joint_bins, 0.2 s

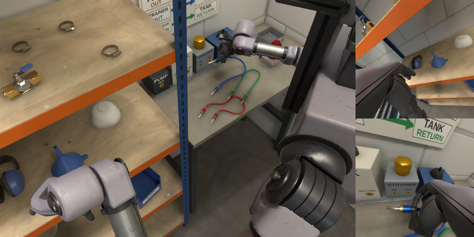R joints -6 47 105 26 -72 79, 457 -517 105, 15 30 -94, 52 -84 -19, 0, tips 15 34 108, 21 52 109, 5 44 65, -12 41 57, -27 39 53. L joints 25 43 128 44 -106 26, 487 387 347, 0 0 -100, -100 0 0, 96, tips 15 12 123, 26 -105 124, 5 -106 125, -16 -106 122, -40 -102 103. Torso joints 638. Base. Camera 117 501 996, 31 -55 -78, -89 -46 -4

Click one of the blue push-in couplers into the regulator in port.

117 145 126 132 121 177 0 128 125 130 128 130 131 128 129 127 128 128 128 128 128 128 128 128 128 128 128 128 255 128 128 128 128 128 128 128 128 128 128 128 128 128 128 128 128 128 128 128
